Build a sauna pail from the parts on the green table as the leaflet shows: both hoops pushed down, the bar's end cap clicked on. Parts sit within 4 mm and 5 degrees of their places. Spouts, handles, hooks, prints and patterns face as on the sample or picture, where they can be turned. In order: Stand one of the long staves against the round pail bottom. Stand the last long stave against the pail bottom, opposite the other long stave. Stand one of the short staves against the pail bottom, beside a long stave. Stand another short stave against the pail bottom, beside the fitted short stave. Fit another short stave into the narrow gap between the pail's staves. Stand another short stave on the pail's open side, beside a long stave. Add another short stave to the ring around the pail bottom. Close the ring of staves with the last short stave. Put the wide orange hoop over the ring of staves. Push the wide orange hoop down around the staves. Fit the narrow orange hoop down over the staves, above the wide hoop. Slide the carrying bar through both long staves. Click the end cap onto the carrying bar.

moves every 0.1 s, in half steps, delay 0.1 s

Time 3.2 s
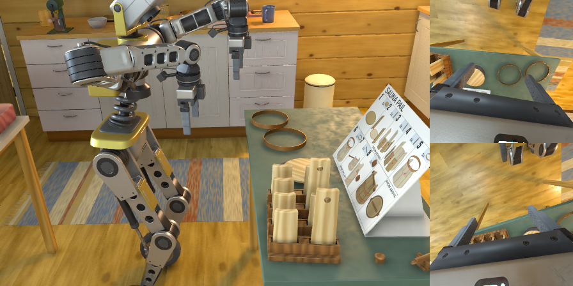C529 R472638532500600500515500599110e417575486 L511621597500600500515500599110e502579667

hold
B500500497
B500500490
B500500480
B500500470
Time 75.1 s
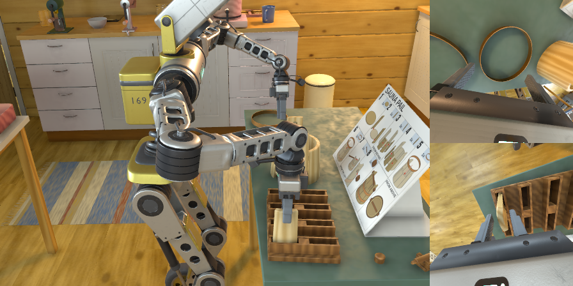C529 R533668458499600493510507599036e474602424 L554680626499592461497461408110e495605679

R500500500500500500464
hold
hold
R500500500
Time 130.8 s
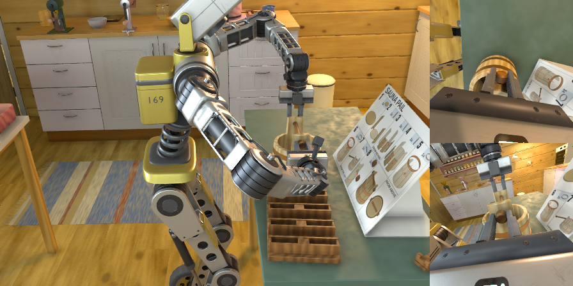C529 R556659536504502600600500496024e512621435 L558662578500600501600500496023e538590645

R498500520 L498500485
R498500520
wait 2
R498500514 L499500487
R498500508 L498500491
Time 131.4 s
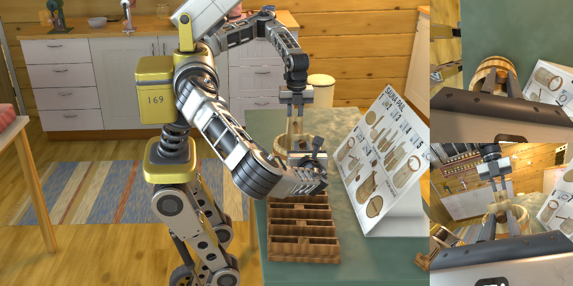C529 R556659536504501600600500496024e512621435 L558662578500600502600500496023e538590644

R497500503 L499500496
R499500498 L498500499
L499498502
L499498502498500499500
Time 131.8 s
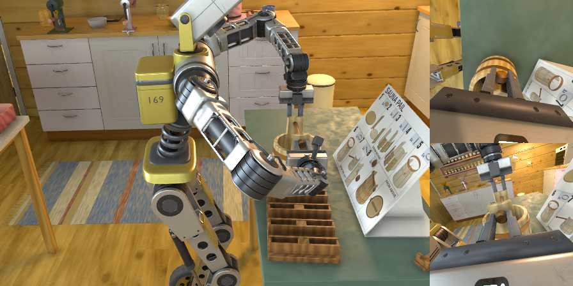C529 R556658536504501600600500496024e512621435 L558662578500600501600500496023e538590645

hold
hold
R501502498500500500532 L502500501498500499533
hold
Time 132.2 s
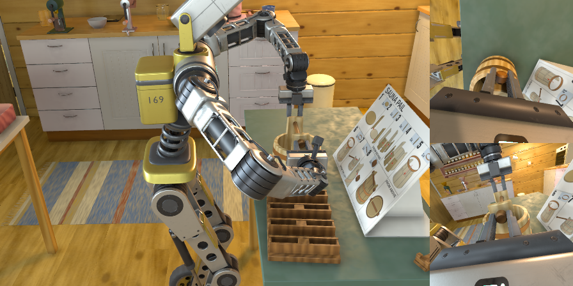C529 R556658536504501600600500496024e512621435 L558662578500600501600500496023e538590645

R500502500 L500498500
R501500498
R499500487 L499488502
R499498473 L500476506
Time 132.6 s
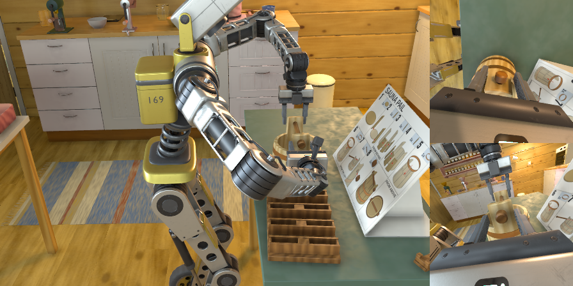C529 R556659536504501600600500496055e512621435 L558662578500600500600500496056e537590645

R499486454 L501460519
R499472437 L499450531
R499458429 L502440551e466470538
R497452430 L502436567
